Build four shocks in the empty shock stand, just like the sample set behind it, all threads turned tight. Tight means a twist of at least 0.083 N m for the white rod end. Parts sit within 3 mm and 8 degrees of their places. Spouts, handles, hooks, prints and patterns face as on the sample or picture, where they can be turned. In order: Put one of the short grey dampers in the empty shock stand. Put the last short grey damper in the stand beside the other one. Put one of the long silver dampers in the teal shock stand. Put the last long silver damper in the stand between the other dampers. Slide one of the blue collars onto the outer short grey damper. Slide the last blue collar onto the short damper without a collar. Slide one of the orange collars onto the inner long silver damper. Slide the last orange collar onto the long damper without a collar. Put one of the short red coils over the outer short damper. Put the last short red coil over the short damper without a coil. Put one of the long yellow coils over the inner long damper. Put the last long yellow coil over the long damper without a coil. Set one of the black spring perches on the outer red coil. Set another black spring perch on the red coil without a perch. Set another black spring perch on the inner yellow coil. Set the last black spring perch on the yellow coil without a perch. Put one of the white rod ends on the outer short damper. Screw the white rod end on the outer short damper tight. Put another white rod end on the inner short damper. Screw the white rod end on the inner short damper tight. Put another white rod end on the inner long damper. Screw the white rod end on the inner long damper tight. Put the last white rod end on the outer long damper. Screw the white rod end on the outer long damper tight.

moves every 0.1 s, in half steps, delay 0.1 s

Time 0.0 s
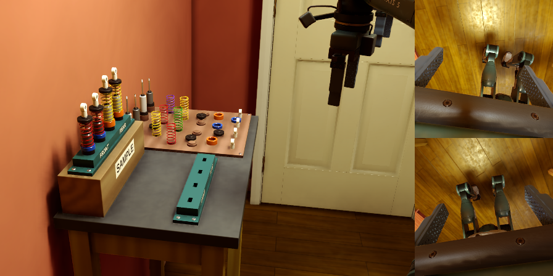C526 R612568540500600500548500588110e682526565 L568577464500600500548500588110e601539399

hold
R500496500 L500496500
R500486500e500486500 L500486500e500486500
R500472500e500470500 L500472500e500472500
R500460500e500458500 L500460500e500458500
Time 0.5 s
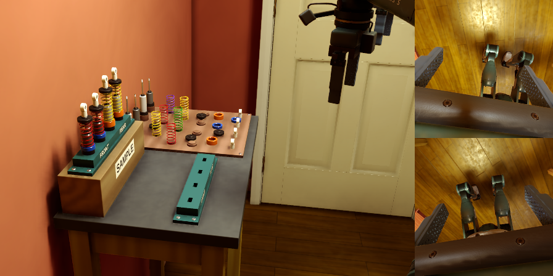C526 R611566540500600500548500588110e682525565 L568575464500600500548500588110e601538400

R500450500e498456499 L500450500e502454501
R500446500e499456497 L500446500e501452503
R500452500e498456499 L500452500e502456501
R500458500e500458500 L500458500e500458500
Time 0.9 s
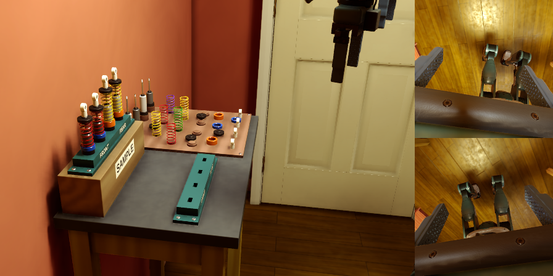C526 R612555540500600500548500588110e682516565 L568564464500600500548500588110e602528400

R500458500e500458500 L500458500e500458500
R500458500e500458500 L500458500e500458500
R500458500e500458500 L500458500e500458500
R500460500e500458500 L500458500e500458500
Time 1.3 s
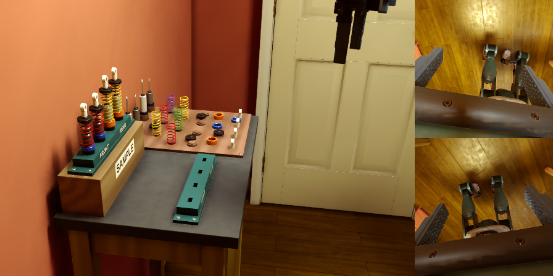C526 R611546540500600500548500588110e682508565 L568555464500600500548500588110e602519400

R500462500e500458500 L500462500e500460500
R500460500e500458500 L500462500e500460500
R500458500e500458500 L500458500e500458500
R500458500e499458502 L500458500e500458500
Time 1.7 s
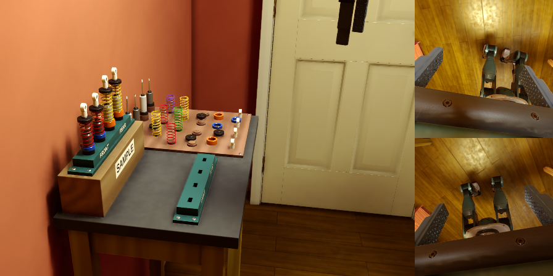C526 R611538540500600500548500588110e682499565 L568547464500600500548500588110e602511400

R500464500e501458503 L500464500e499460497
R500478500e502466505 L500478500e497470496
hold
hold
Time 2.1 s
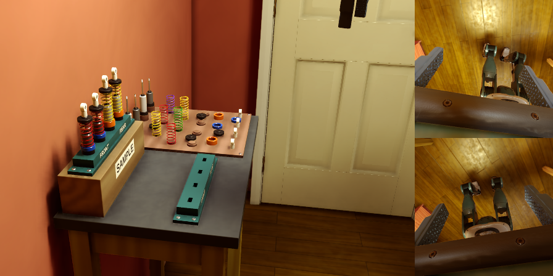C526 R612532540500600500548500588110e682490565 L568540464500600500548500588110e601503400

hold
hold
hold
B502502501
B507505504
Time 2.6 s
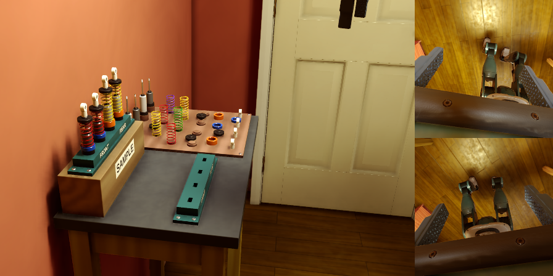C526 R612532540500600500548500588110e682490565 L568541464500600500548500588110e601503399

B514510508
B520516511
B526521515
B532525518
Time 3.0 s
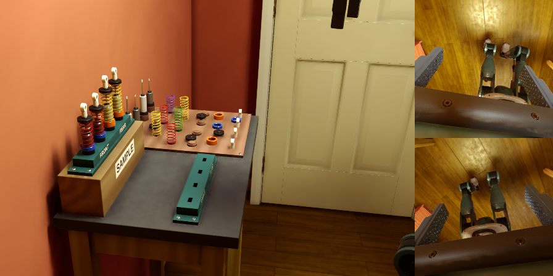C526 R604532538500600500546500589110e674490564 L562540461500600500546500589110e597502397

B537529521
B541532523
B544535525
B548538527
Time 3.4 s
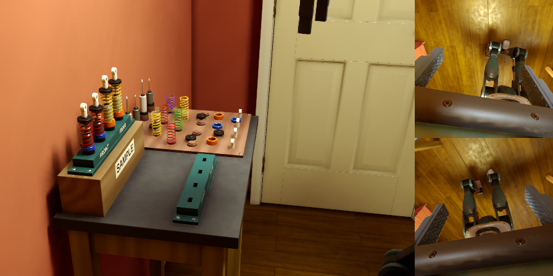C526 R582532529500600500541500591110e650490560 L544541451500600500541500591110e583502388

B550540528
B550540529
B549540529
B549539528
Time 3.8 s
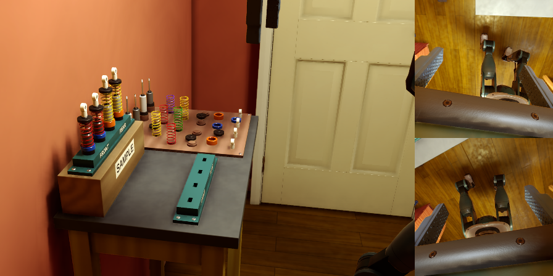C526 R552532516500600500534500594110e617490552 L521541434500600500534500594110e564502375

B548538527
B546536526
B543534525
B538530522
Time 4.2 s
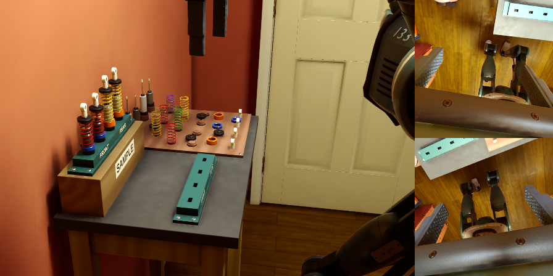C526 R523532500500600500526500597110e586490541 L499541416500600500526500597110e547502361

B534527519
B529523516
B523518513
B517513510
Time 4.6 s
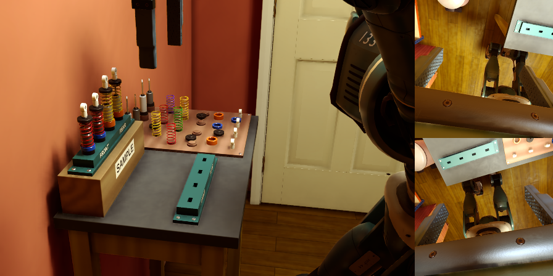C526 R504532487500600500520500598110e564490531 L484541402500600500520500598110e535502349

B510508506
hold
hold
hold
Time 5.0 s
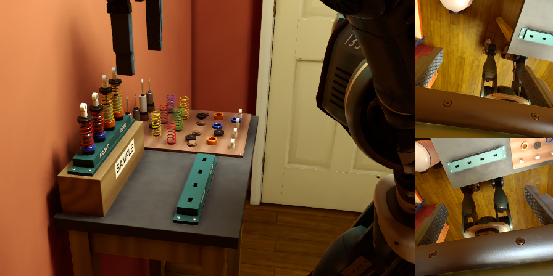C526 R497532482500600500518500598110e556490528 L479541396501600500518500598110e532502345

hold
hold
hold
hold
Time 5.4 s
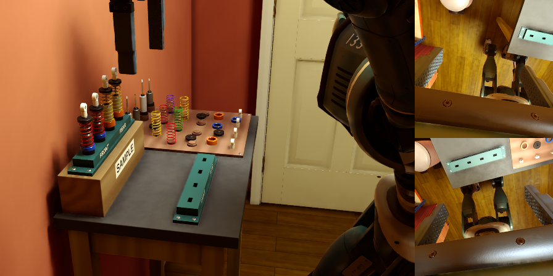C526 R498532482500600500518500598110e557490528 L480541397500600500518500598110e532502346

R499502502
R489512512501506503500 L502500496
R480524526501512503500 L505500491
R469538542502518505500 L511500483
R459550553503524508500 L514500478
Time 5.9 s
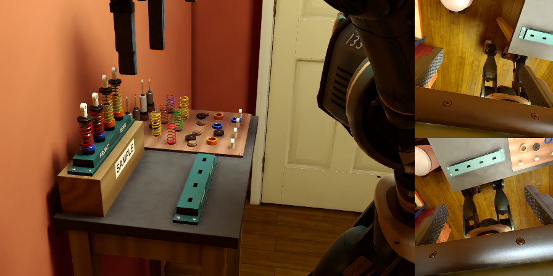C526 R496534485499600500522500597110e556491529 L480541396500600500518500598110e532503345

R452560565503530508500e485528537 L520500470
R449562568503530508460e481532535 L523500465
R448564570504530509460e479538536 L525500461
R449564568506530510460e476538533 L527500458
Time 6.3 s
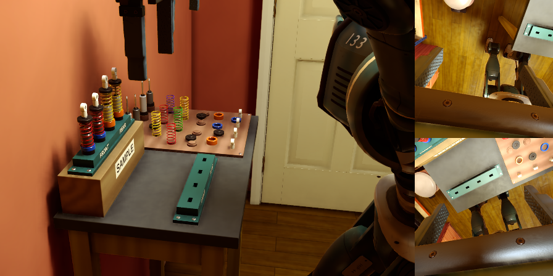C526 R486546497494600503541500591105e553496536 L484541390500600500518500598110e536505339

R448564570507532508460e477536526 L529500457
R448564570507532508460e475542525 L529500457e530518468
R449564571507530508460e474544525 L529500454e537512472
R449564571507530508467e472550524 L528500456e540510476
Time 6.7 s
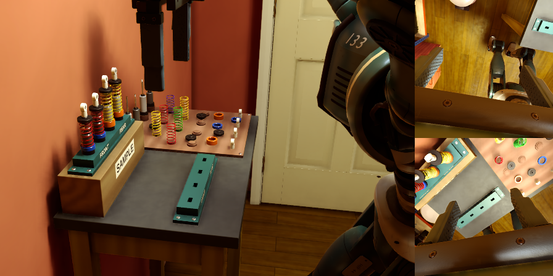C526 R475559512489599509560500580069e548504542 L490541381500600500518500598110e542510332

R449564571507532508500 L526500459e536510478
R450566569507532508500e469548511 L524500463e534508482
R456562563508528506500e470548509 L521498468e532504485
R463556553506524505500 L518500474e530500491
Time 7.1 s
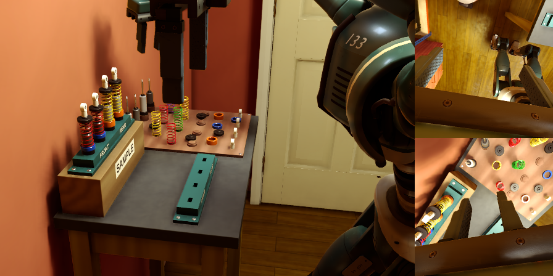C526 R464573526486598516577500564036e542514545 L496541373500600500519500598110e550512327

R473542538504518505500 L512500481e523498494
R485530524504512502500 L508500489e514498498
R492516511504506502500 L504500493e507498499
R497506505502502501500 L501500498
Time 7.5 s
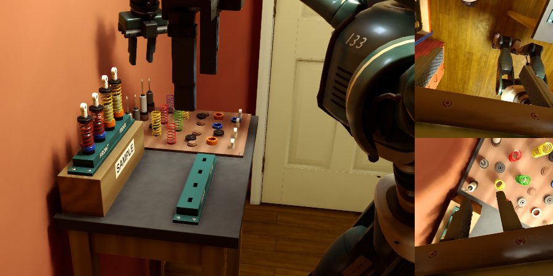C526 R459583535487597521585500553036e538521546 L499541368500600500519500598110e554512326

hold
hold
R498518504
R494538511e493526510
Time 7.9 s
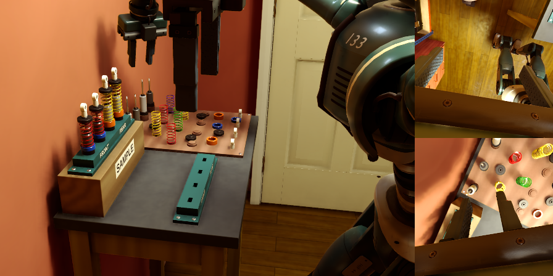C526 R458583535487597522585500552036e537521545 L499541368500600500519500598110e555512326

R491558518e488544514 L500500500
R488568523
R487572525
R487570525
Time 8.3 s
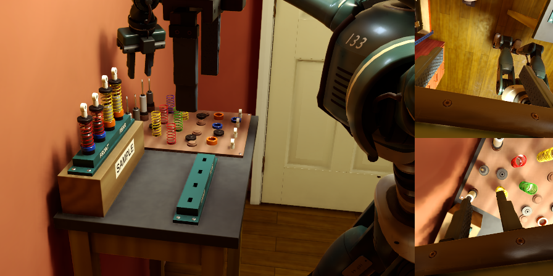C526 R456594539487597522585500552036e535528548 L499541368500600500519500598110e555512326

R487570525
R487570525
R487570525
R488570523
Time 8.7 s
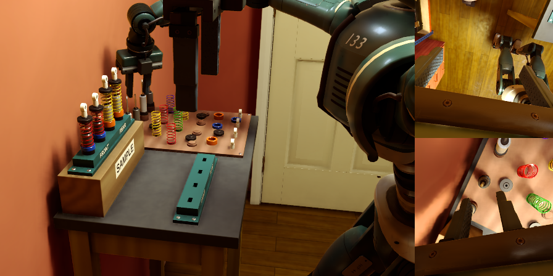C526 R454609544487597522586500552036e533537548 L499541368500600500519500598110e555512326

R488566519
R490556515
R494540511
R497528505
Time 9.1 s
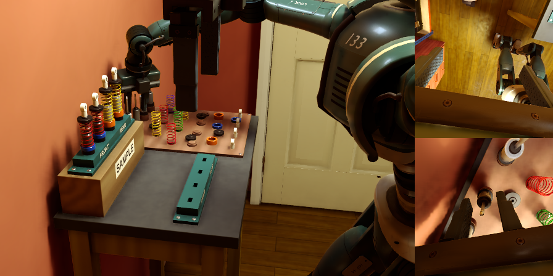C526 R451622548487597522585500552036e530545546 L499541368500600500519500598110e555512326

hold
R497504501
hold
R500500500
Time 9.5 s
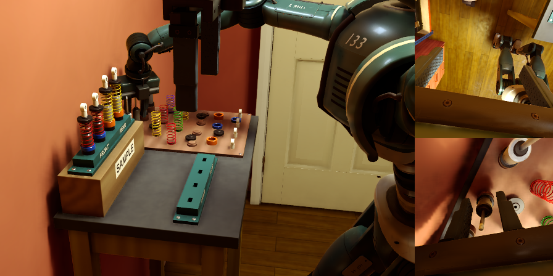C526 R451626549486597522585500552036e529548546 L499541368500600500519500598110e555512326

R501500498500500500479
hold
hold
hold
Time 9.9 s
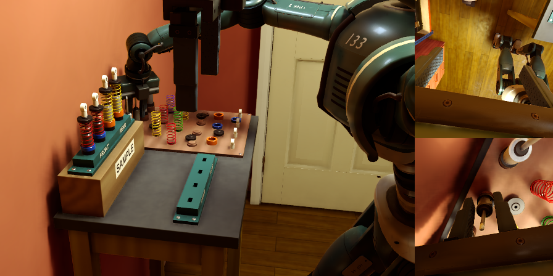C526 R451626549486597522585500552023e529548546 L499541368500600500519500598110e555512326

R500500500
hold
R500496500500500500493
R500480500500500500504
R501460498
R505440494
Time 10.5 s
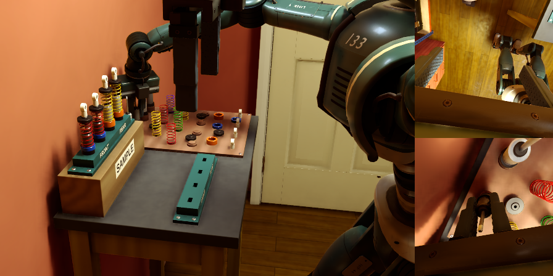C526 R451625549486597522585500552019e529547546 L499541368500600500519500598110e555512326

R514430482e514450507
R529432458
R542442434
R548462417
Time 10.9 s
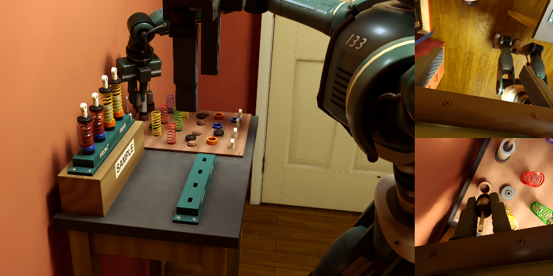C526 R454611544486597522585500552019e532537548 L499541368500600500519500598110e555512326

R553482408
R553498403
R550506400
R549512402
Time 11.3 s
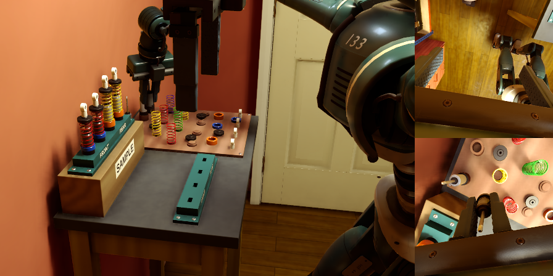C526 R465606526486597522585500552019e535530548 L499541368500600500519500598110e555512326

R549516402e483482468
R549516402
R548516399500500500500
R548516399
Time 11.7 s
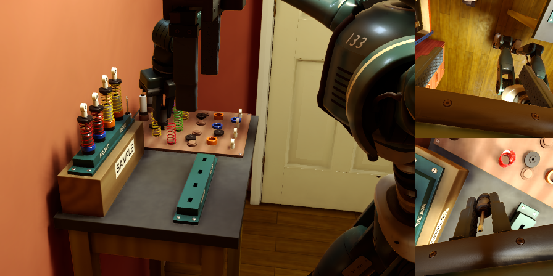C526 R475609505487597522585500552019e532526542 L499541368500600500519500598110e555512326

R548518401
R547518402
R547520402500500500500
R545522410e474502432
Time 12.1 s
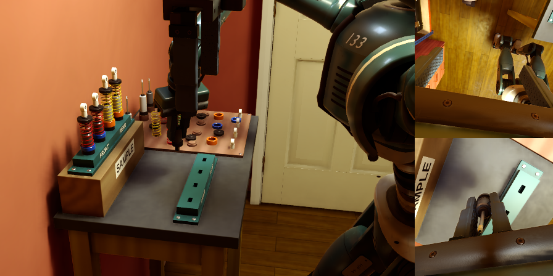C526 R486613484486597522585500552019e526526531 L499541368500600500519500598110e555512326

R540522419
R528518442
R518516462
R508510481
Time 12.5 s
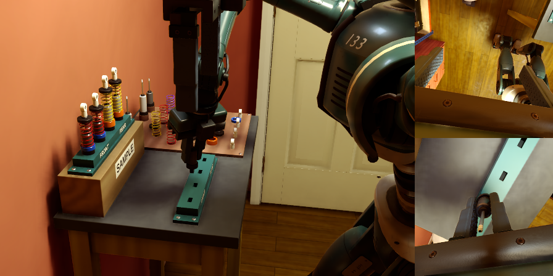C526 R494617468487597522585500552019e522527519 L499541368500600500519500598110e555512326

hold
hold
hold
R503512499
R504524497
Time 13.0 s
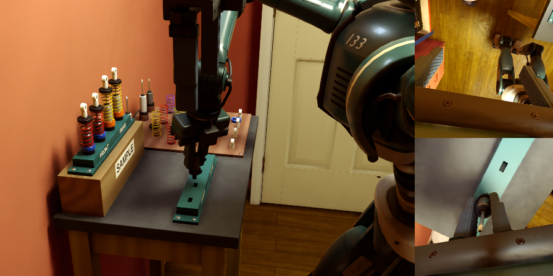C526 R495618466487597522585500552019e521527517 L499541368500600500519500598110e555512326

R504528497
R500526500
R500524500
R500520500
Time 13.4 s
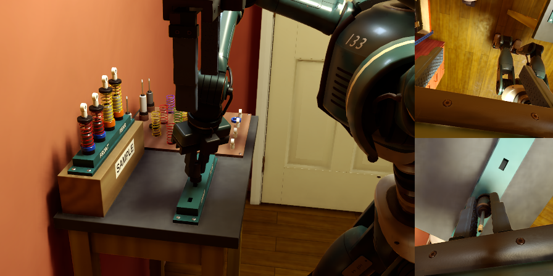C526 R496623465487597522585500552019e520530516 L499541368500600500519500598110e555512326

R500512500
hold
hold
R500500500500500500517
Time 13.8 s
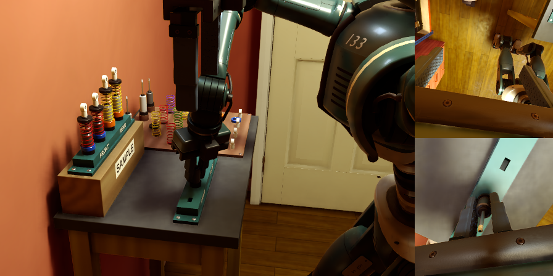C526 R496626465487597522585500552019e519532515 L499541368500600500519500598110e555512326

hold
R500500500
hold
R500490500
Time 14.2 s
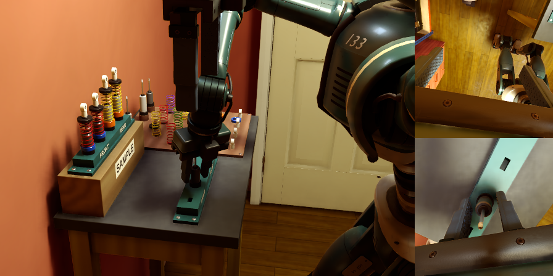C526 R496626465487597522585500552036e519532515 L499541368500600500519500598110e555512326

R499472502
R491452513
R482434531
R473430551
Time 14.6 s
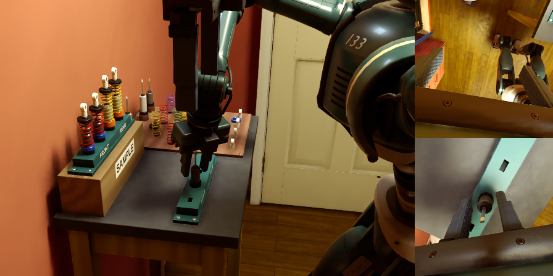C526 R495621466486597522585500552036e521529517 L499541368500600500519500598110e555512326

R469432567
R469442581e536470564
R471452591e540476566
R474466597501500498500e540488566
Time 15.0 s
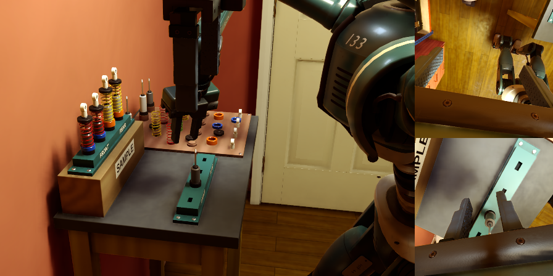C526 R489607479486597522585500552036e527522529 L499541368500600500519500598110e555512326

R479476600e542498567
R481482605e543502565
R485490605500500500500e542506563
R485498605e542510558
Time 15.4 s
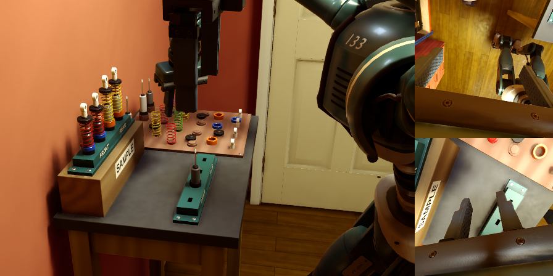C526 R484601500487597522585500552036e536521543 L499541368500600500519500598110e555512326

R485502607
R485504605
R485508605e537536551
R484512604e532542546
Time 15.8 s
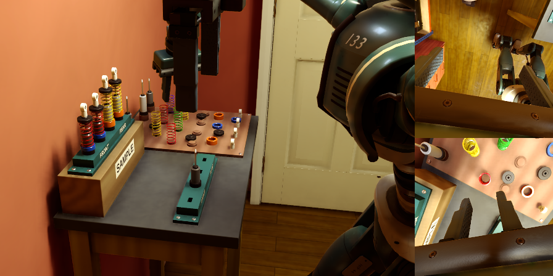C526 R480601523487597522585500552036e544524555 L499541368500600500519500598110e555512326

R483516606e525532534
R480516602
R476516602500500500500
R469518601
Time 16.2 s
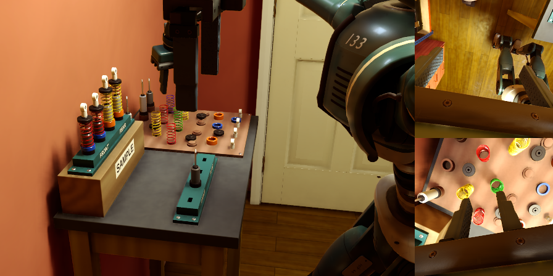C526 R476604545487597522585500552036e550531563 L499541368500600500519500598110e555512326

R462522598
R457522595
R451524589
R449526584
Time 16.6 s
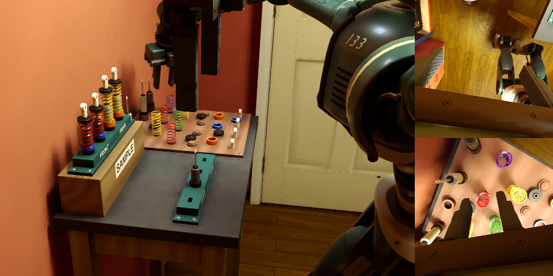C526 R469608565487597522585500552036e549537563 L499541368500600500519500598110e555512326

R447526571
R456524554
R466522534
R482516518
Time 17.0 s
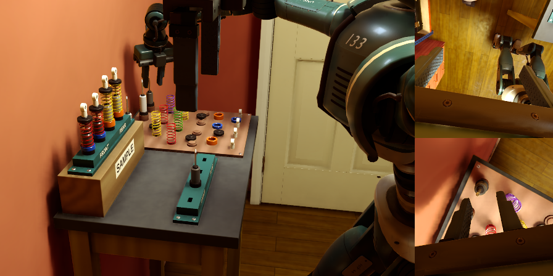C526 R459614581487597522585500552036e539546557 L499541368500600500519500598110e555512326

R491508504
hold
R498500499
hold
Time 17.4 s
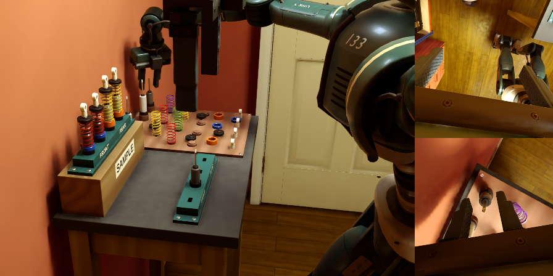C526 R456616583487597522585500552036e536549554 L499541368500600500519500598110e555512326

hold
R500512500
R500526500
R500536500
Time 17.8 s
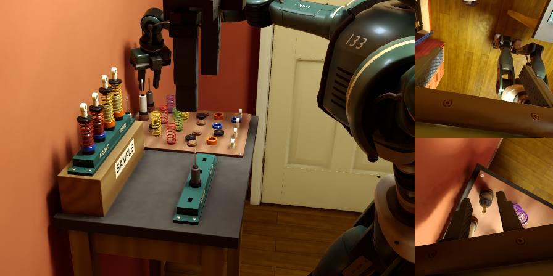C526 R456617583487597522585500552036e536549554 L499541368500600500519500598110e555512326

R500538500
R500532500
R500524500
hold
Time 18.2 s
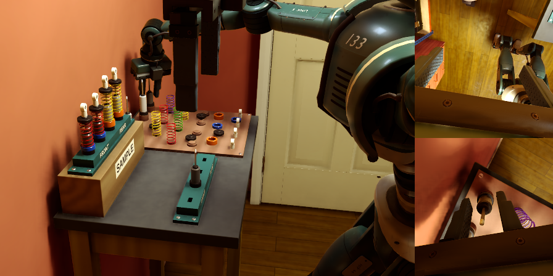C526 R456625583487597522585500552036e535553553 L499541368500600500519500598110e555512326

hold
R500500500
hold
R500500500500500500479
hold
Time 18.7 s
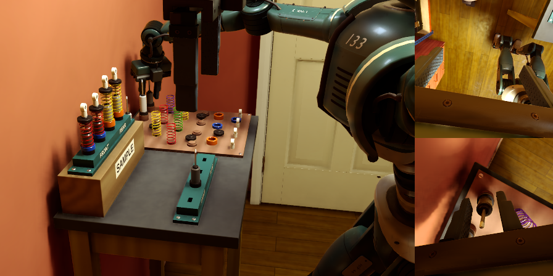C526 R456625583487597522585500552035e535554553 L499541368500600500519500598110e555512326

hold
hold
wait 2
R500498500500500500494
R500480500
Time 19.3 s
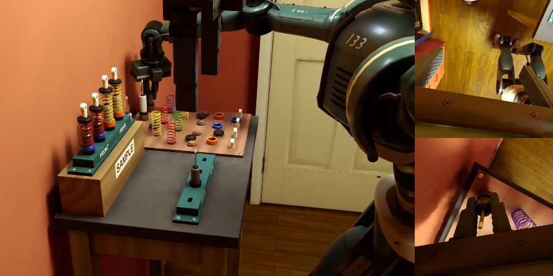C526 R456625583487597522585500552019e535554553 L499541368500600500519500598110e555512326

R501458498
R505440491
R510432481
R524438458e536440526
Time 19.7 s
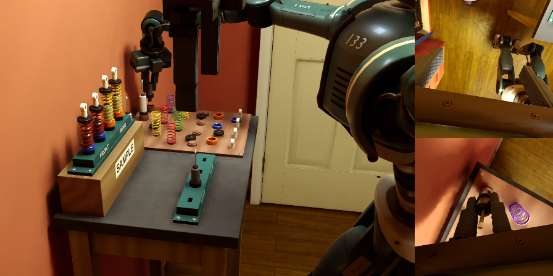C526 R457616582486597522585500552019e536550555 L499541368500600500519500598110e555512326

R534450434
R543464414
R545476402
R543486396
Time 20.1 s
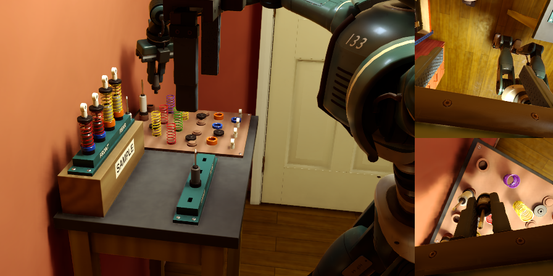C526 R464606568486596523585500552019e544538560 L499541368500600500519500598110e555512326

R540492397
R538494393
R533496393e493478487
R528498391e483476477
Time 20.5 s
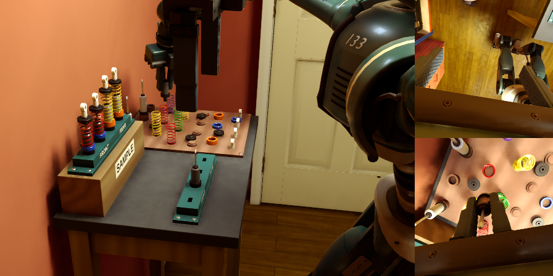C526 R473604546486596522585500552019e548533562 L499541368500600500519500598110e555512326

R524500390
R519502390500500500500
R515502390
R512504387
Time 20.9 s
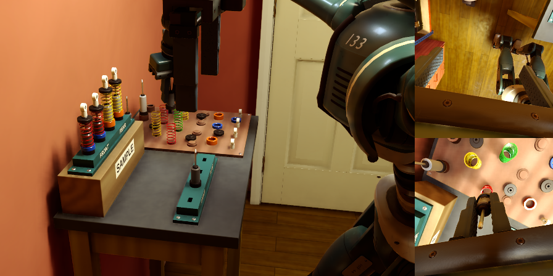C526 R478604523486596522585500552019e543529556 L499541368500600500519500598110e555512326

R509504387e452488441
R507504388e453488435
R505506387e453492430
R507508388
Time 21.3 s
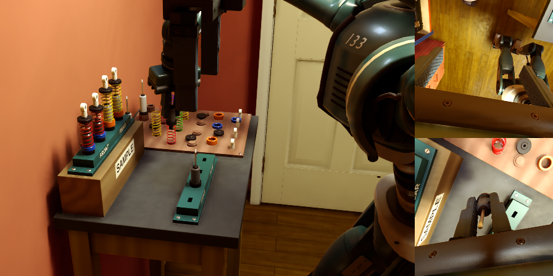C526 R480605500487597522585500552019e534526544 L499541368500600500519500598110e555512326

R507510388
R510512390
R516514388
R524520393
